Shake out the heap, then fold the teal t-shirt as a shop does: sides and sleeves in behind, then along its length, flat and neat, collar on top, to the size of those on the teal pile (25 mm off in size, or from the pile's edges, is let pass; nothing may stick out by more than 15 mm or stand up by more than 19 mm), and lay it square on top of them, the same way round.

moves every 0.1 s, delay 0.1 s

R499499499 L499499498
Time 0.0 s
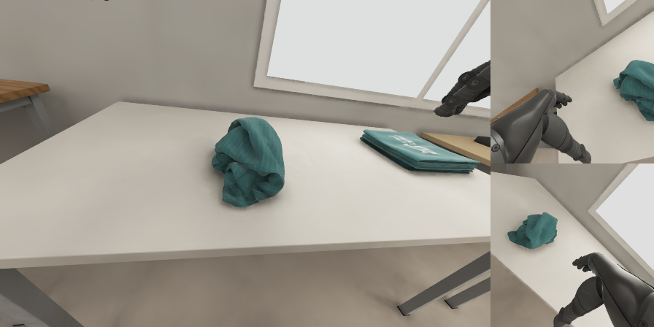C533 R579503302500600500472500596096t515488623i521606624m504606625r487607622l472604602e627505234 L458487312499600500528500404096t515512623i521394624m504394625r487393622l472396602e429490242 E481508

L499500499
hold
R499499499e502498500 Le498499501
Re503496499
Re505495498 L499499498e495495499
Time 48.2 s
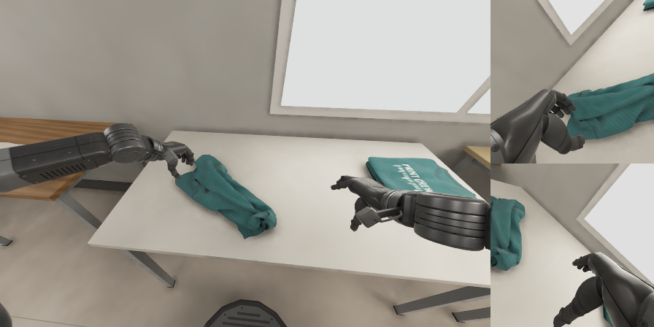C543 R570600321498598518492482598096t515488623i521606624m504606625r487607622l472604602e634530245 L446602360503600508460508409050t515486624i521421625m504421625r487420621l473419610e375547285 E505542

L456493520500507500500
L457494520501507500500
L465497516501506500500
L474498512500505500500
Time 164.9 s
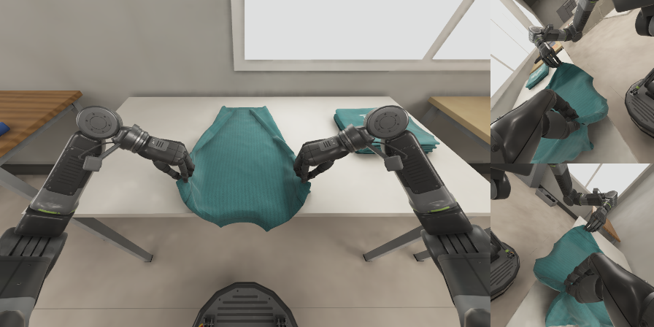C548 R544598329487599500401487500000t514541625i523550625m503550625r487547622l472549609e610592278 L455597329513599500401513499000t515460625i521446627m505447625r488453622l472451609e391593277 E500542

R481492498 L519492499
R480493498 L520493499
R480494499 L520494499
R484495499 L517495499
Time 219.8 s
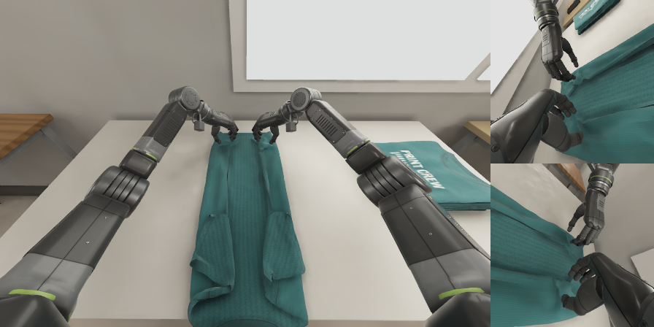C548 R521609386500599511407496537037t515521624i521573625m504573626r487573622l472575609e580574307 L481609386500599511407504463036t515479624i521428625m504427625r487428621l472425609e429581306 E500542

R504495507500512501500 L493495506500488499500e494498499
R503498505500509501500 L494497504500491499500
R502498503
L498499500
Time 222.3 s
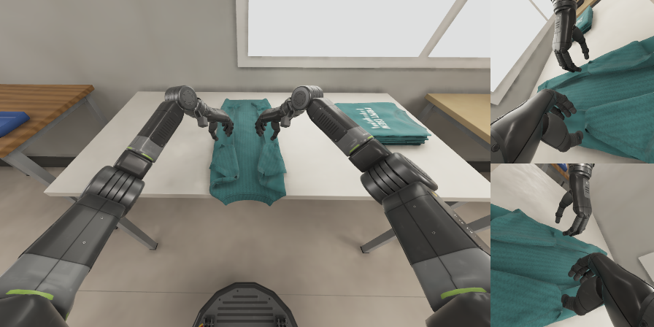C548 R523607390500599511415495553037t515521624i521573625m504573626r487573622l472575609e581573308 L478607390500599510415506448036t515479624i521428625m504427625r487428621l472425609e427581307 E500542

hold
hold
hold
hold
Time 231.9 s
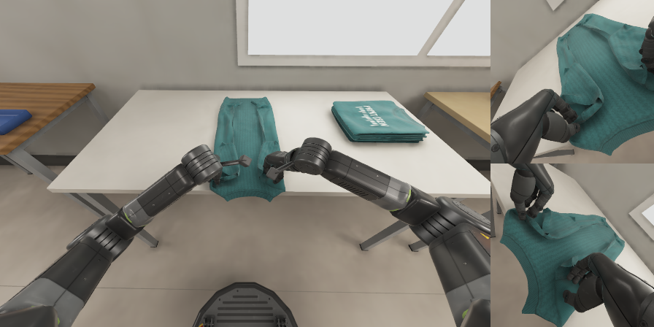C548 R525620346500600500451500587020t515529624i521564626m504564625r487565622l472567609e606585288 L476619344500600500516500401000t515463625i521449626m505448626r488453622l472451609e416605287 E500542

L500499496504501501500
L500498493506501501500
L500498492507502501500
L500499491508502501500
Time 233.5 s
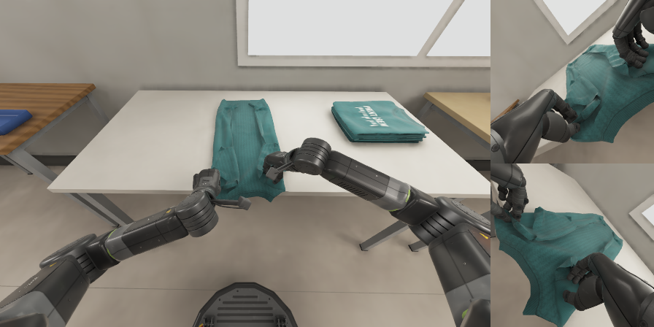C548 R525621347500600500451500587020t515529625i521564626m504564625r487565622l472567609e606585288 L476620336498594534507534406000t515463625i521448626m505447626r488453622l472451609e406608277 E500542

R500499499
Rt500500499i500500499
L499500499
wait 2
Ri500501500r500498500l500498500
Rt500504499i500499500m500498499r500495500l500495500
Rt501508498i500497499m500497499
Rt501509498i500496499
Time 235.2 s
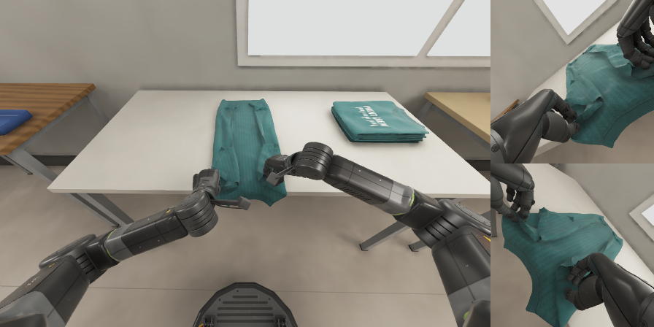C548 R525621343500600500451499587013t515534623i521562625m504562625r487558622l472560609e607586286 L476620336498594534507534406000t515463625i521448626m505447626r488453622l472451609e406608277 E500542

R500499492m500499500
R500499494i500499500r500498500l500499500 L499499499
hold
hold
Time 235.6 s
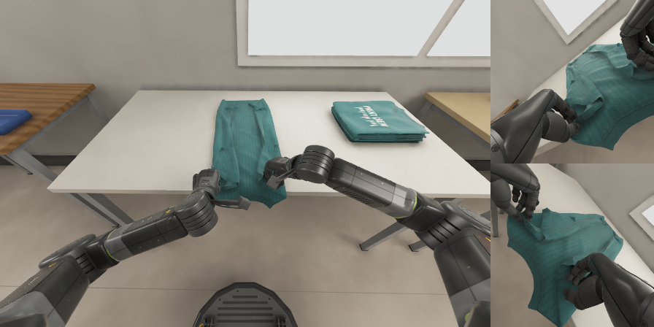C548 R525621340499600500451500587014t515533624i521562625m504561625r487557622l472559609e608586286 L476620336498594534507534406000t515463625i521448626m505447626r488453622l472451609e406608277 E500542

Rl500499500
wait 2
R499492499
R499484499500499500500
R498476500500496500500e501486508
R497474503500493499500t500496500i500503500m500504500r500509500l501508500
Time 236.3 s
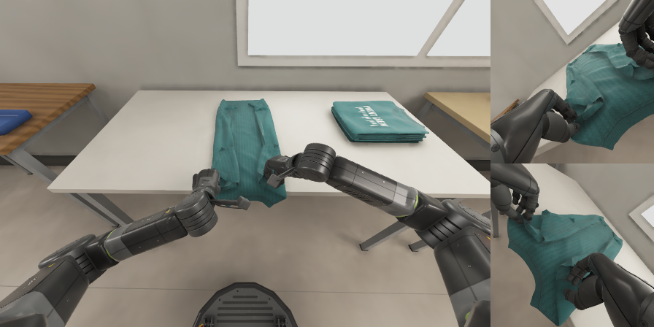C548 R525618340499600500451500587013t515533624i521562625m504561625r487556622l472558609e608585286 L476620336498594534507534406000t515463625i521448626m505447626r488453622l472451609e406608277 E500542

R492476511500489499500
R486481518500485500500m500503500l500508500
R481485523500484501500l500503500
R478489525500484500500
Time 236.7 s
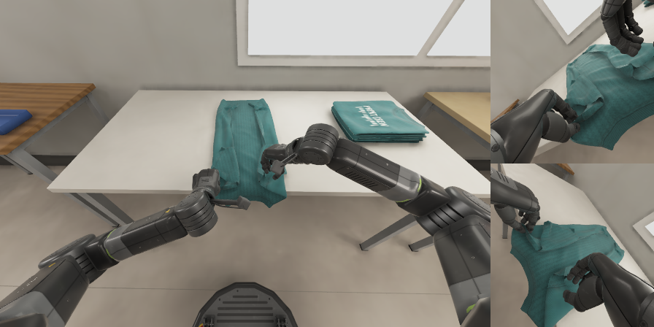C548 R522609344500600500439500579020t515529624i521564625m504564625r487564622l473566609e605579291 L476620336498594534507534406000t515463625i521448626m505447626r488453622l472451609e406608277 E500542

R475492525500484500500
R473495523500484500500
R471497520501485501500
R468499518501486501500
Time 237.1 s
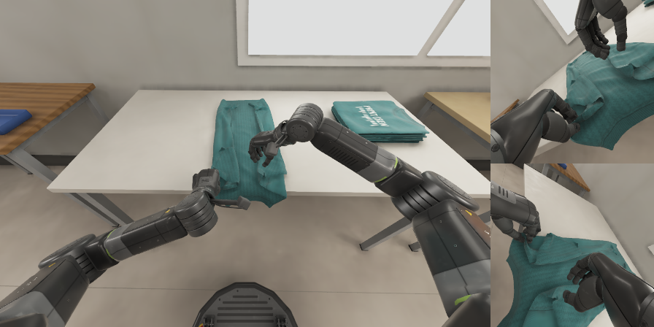C548 R513606354500600499423501564021t515529624i521564625m504564625r487565622l473567609e595577299 L476620335498594534507534406000t515463625i521449626m505447626r488453622l472451609e406608276 E500542

R467500516501487500500
R467501514501487500500
R466503512501488500500
R466504510500489500500
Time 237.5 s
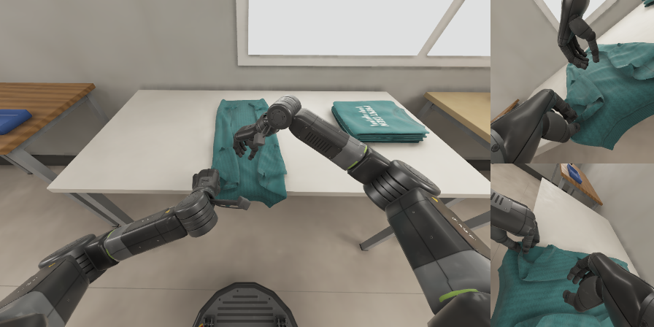C548 R500606361500600500412500548021t515529624i521564625m504564625r487565622l473567609e582576306 L476620335498594534507534406000t515463625i521448626m505447626r488453622l472451609e406608276 E500542

R472504507500491500500
R480503504501494500500
R490502501501497501500
R496500500
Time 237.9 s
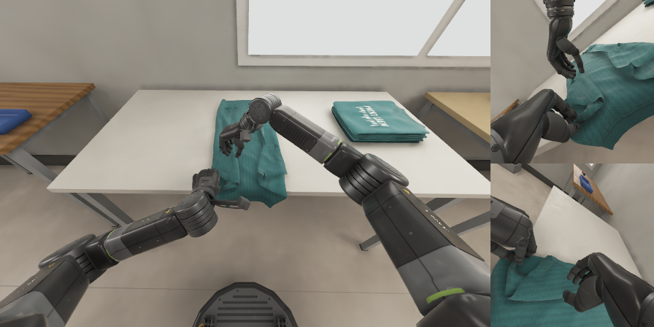C548 R489608365501600500407501536021t515529624i521564625m504564625r487565622l473567609e570575309 L476620335498594534507534406000t515463625i521449626m505447626r488453622l472451609e406608276 E500542

hold
hold
hold
R497501498
R493504497
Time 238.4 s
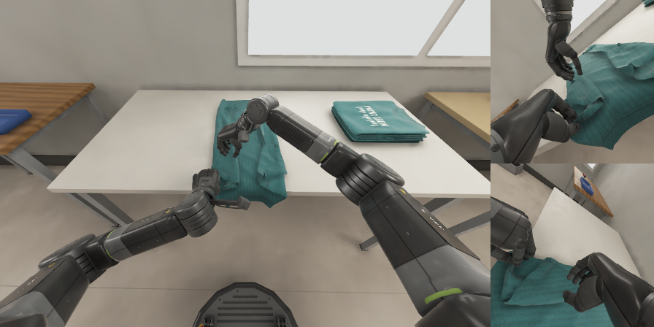C548 R487609365500600500406500535021t515529624i521564625m504564625r487565622l473567609e569575309 L476620335498594534507534406000t515463625i521449626m505447626r488453622l472451609e406608276 E500542

R488510496
R487514496
R490518497
R495520498
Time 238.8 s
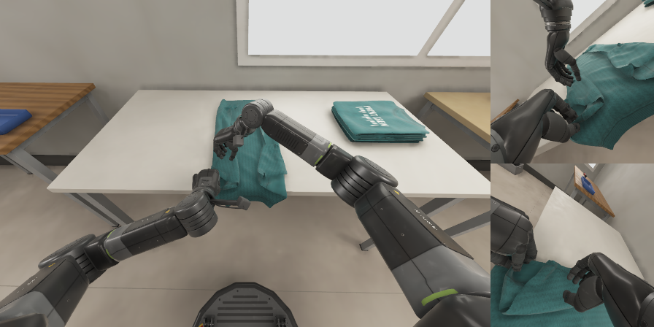C548 R483613364500600500406500535021t515529624i521564625m504564625r487565622l473567609e566577309 L476620335498594534507534406000t515463625i521449626m505447626r488453622l472451609e406608276 E500542

R499518498e498505499
R500513499
hold
R501502499500500500500
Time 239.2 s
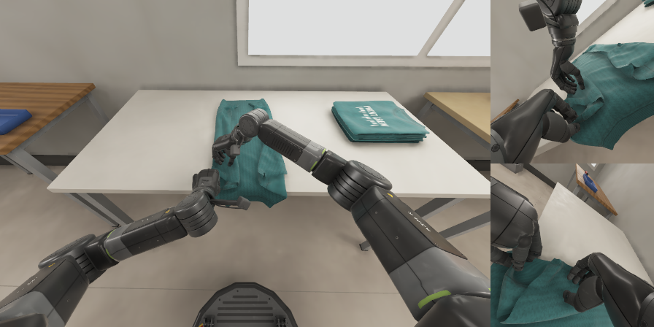C548 R482620364500600500406500535021t515529624i521564625m504564625r487565622l473567609e565580308 L476620335498594534507534406000t515463625i521449626m505447626r488453622l472451609e406608276 E500542

R501500499
hold
Rt500500501i500500501
hold
L501499498502501501500
L500500496505502501500
L500500494508503501500
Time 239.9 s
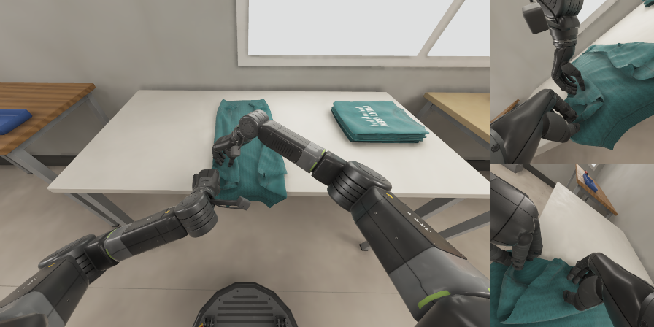C548 R482620364500600500406500535020t515530625i521564626m504564625r487565622l473567609e565580308 L476620335498594535507535407000t515463625i521448626m505447626r488453622l472451609e406608276 E500542

Rt499500500 L499500493510503500500
L499500493512504500500
L499501493512504500500
Ri500500499 L499501493512504501500
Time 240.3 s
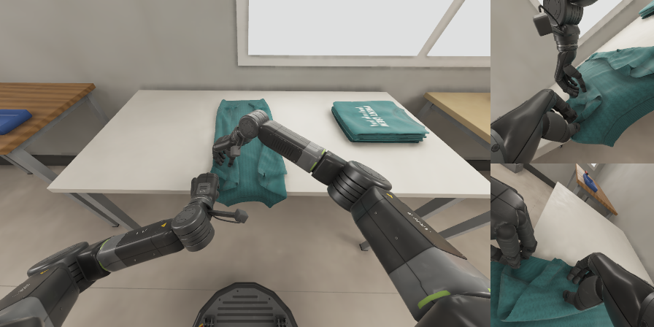C548 R482620364500600500406500535020t515530625i521564626m504564625r487565622l473567609e565580308 L476620334499589545503545411000t515463625i522448626m505447626r488453622l472451609e402609271 E500542

Rt499499499 L499501494512504500500
L498501494512505500500
L498501494512505500500e486496487
Rm499501501 L498502494512504500500e488496488
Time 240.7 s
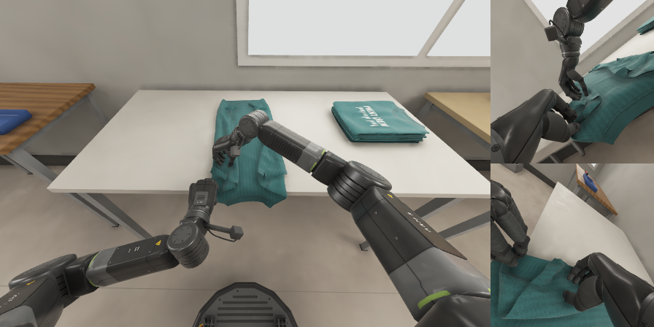C548 R482620364500600500406500535020t515529624i521564625m504564625r487565622l473567609e565580308 L475620332502579561498561421000t515463625i522447626m505447626r488453622l472451609e397609265 E500542

L499502494511504499500
Ri500501501 L499502495509504499500
L500502496507503500500
Rt500500501
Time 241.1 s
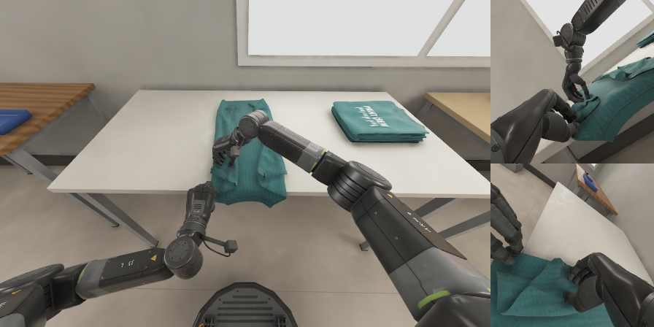C548 R482620364500600500406500535020t515529624i521564625m503564625r487565622l473567609e565580308 L475620331506570571494571430000t515462625i522447626m505447626r488453622l472451609e393607261 E500542

Rm500501500
Rm501501500
L500499499
Ri500501500
hold
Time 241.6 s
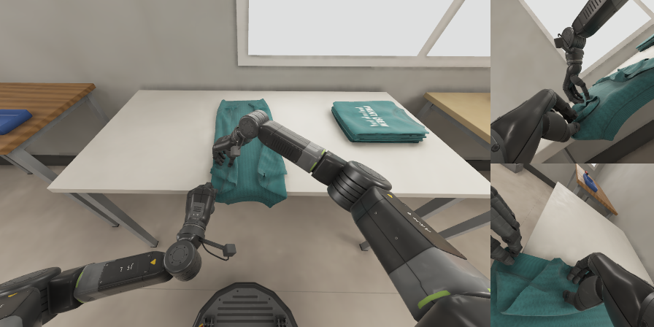C548 R482620364500600500406500535020t515530625i521564626m504564625r487565622l473567609e565580308 L475621331507567574493574434000t515462625i522447627m505447626r488453622l472451609e392607260 E500542

Rt499499500
Lt503469486i498519492m499510495r499498500l500498500
Lt501485494i499506497m499500497r499493500l499492501
Ri500501500 Lt500503499i500496498m499491499r500487501l499486501
R501499499 L501499499500500500500t501509500i502489500m501489499r500484501l500485500
Lt500511500i501487499m501490500r501490500
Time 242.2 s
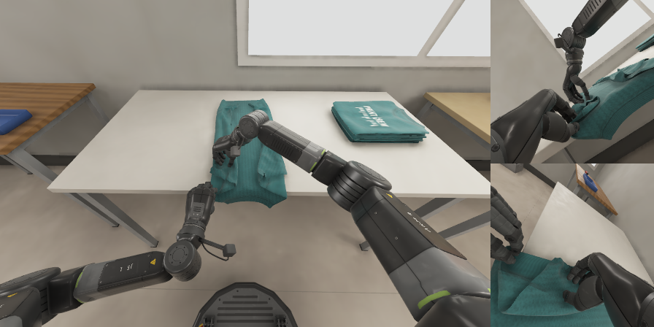C548 R482620364500600500406500535020t515529625i521564625m504564625r487565622l473567609e565580308 L475621331507567574493574433002t515461624i521444627m504444625r487446622l471444610e392607260 E500542

Rt499499500m499501501 Li500491499m500495500r500494499
Lt500503500i500499499m500499500r500498499l501498500
Lt500500501
Lt500499500
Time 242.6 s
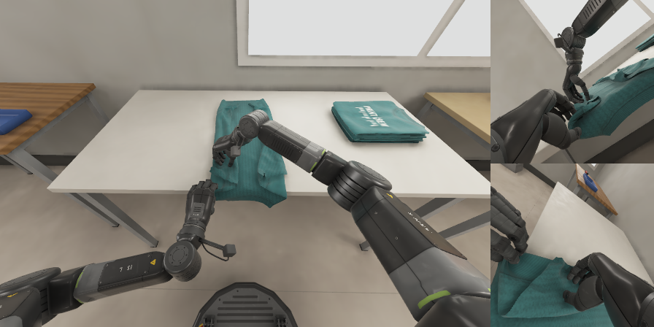C548 R482620364500600500406500535021t515529624i521565625m504565626r487565622l473567609e565580308 L475621330507567574493574433022t515472624i521434625m504435625r487435621l472434609e392607260 E500542

Li500499500r500501500l500501500
L501498498t501494499i500501500m500501500r500505500l500505500
L501498495t501492498i500503499m500502499
Ri500501501m501500500 L501498491t501491498
L501497489t499504501i500500501m500499501r500496500l500496500
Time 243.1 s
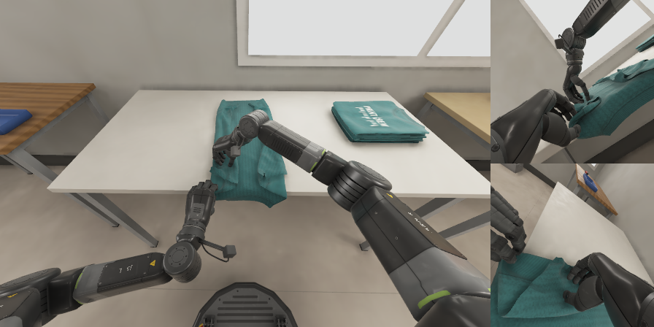C548 R482620364500600500406500535021t515529624i521565625m504565626r487565622l473567609e565580308 L475621329507567574493574433013t516465623i521437625m504437625r487439621l473438609e392607259 E500542

L501495488t499507502m500499501
L501493487i500499501r500496500
L501492489498500500500
Rm500500499 L501490491496500500500
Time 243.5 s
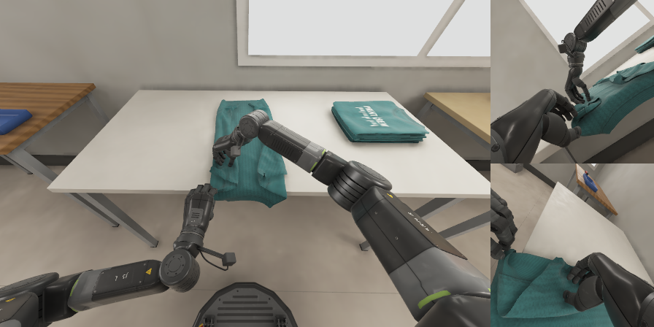C548 R482620364500600500406500535021t515529624i521565626m504564626r487565622l473567609e565580308 L475619325507567574493574433019t515470624i521436626m504436625r487435622l473433609e392608257 E500542

Ri500500499m499500499 L500488493495500501500
L500487493494500501500
L501488495495500501500
L502491496496500500500
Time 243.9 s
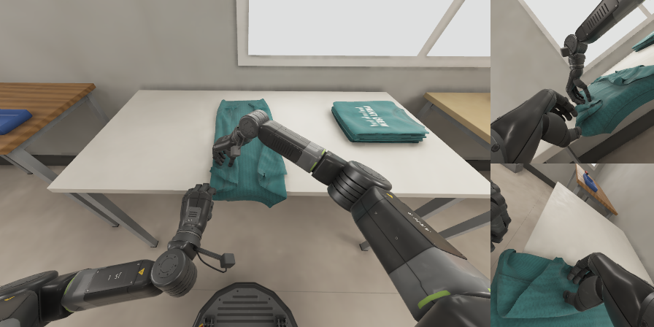C548 R482620364500600500406500535020t515529624i521564625m504564625r487565622l473567609e565580308 L475615322507572569493569428020t515471625i521436626m504436625r487435621l473433609e392608258 E500542

Rm500500501 L501494497
hold
Ri500500501m501500501
Rt500500499
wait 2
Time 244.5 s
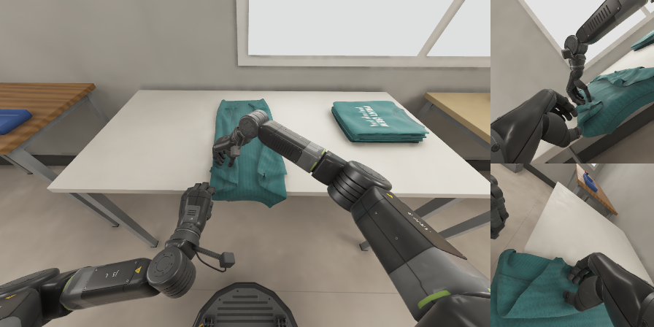C548 R482620364500600500406500535020t515529624i521564625m504564626r487565622l473567609e565580309 L475613321507574567493567426020t515471625i521436626m504436625r487435621l473433609e392607259 E500542

Rm500501500
Rt500500501 L502499500
hold
Rt501500501
Rm499500500 L501498499
